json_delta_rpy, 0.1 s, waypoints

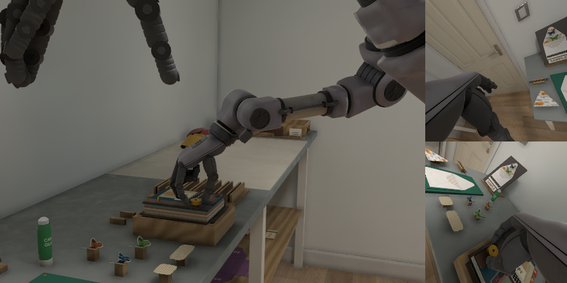R 344 -371 98, 0 -1 -100, 100 -2 0, 28, tips 15 25 124, 22 68 125, 5 68 125, -11 40 66, -27 38 59. L 526 210 393, 0 -1 -100, -100 0 0, 96, tips 15 12 123, 26 -105 124, 5 -106 125, -16 -106 122, -40 -102 103. Base. Camera 515 620 407, -20 -96 -18, -98 20 1

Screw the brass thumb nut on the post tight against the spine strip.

{"right": {"position": {"x": 0.1, "y": 0.2, "z": 0.0}, "rotation": {"roll": 0.5, "pitch": -0.1, "yaw": 27.5}, "grip": 0.30, "thumb": {"thumb_x": -0.1, "thumb_y": 0.6, "thumb_z": 0.0}, "index": {"index_x": -0.3, "index_y": 0.1, "index_z": 0.0}, "middle": {"middle_x": 0.0, "middle_y": 0.1, "middle_z": 0.4}, "ring": {"ring_x": -0.1, "ring_y": -0.1, "ring_z": 0.2}, "little": {"little_x": -0.3, "little_y": -0.1, "little_z": 0.1}}, "left": {"position": {"x": 0.3, "y": 0.0, "z": 0.2}, "rotation": {"roll": 0.0, "pitch": -0.1, "yaw": 0.0}}, "base": {"forward": -0.2, "left": -0.1, "turn_left": 0.0}}
